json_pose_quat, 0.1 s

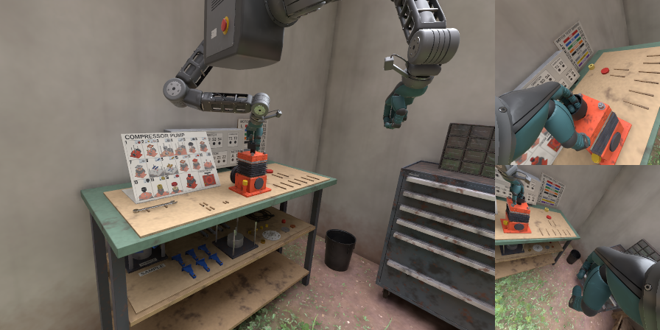R 295 -378 381, 0 1 -100, 65 76 0, 7, tips 17 31 106, 18 62 107, 7 44 74, -10 40 66. L 172 169 240, 4 3 -100, -24 -97 -4, 57, tips 15 -10 124, 24 -82 126, 6 -82 124, -10 -40 66. Base. Camera -383 -803 425, 46 86 -24, 89 -46 6
{"right": {"position": [0.295, -0.378, 0.381], "rotation": [0.002, -0.345, -0.939, -0.003], "gripper": 0.007, "thumb": [0.017, 0.031, 0.106], "index": [0.018, 0.062, 0.107], "middle": [0.007, 0.044, 0.074], "ring": [-0.010, 0.040, 0.066]}, "left": {"position": [0.172, 0.169, 0.240], "rotation": [0.016, -0.992, 0.121, -0.019], "gripper": 0.057, "thumb": [0.015, -0.010, 0.124], "index": [0.024, -0.082, 0.126], "middle": [0.006, -0.082, 0.124], "ring": [-0.010, -0.040, 0.066]}, "base": [0.000, 0.000, 0.000]}

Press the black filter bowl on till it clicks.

{"right": {"position": [0.295, -0.379, 0.382], "gripper": 0.006, "middle": [0.007, 0.044, 0.073]}, "left": {"position": [0.172, 0.167, 0.237], "rotation": [-0.006, -0.992, 0.126, -0.014], "gripper": 0.064, "index": [0.025, -0.088, 0.126], "middle": [0.008, -0.091, 0.129]}}
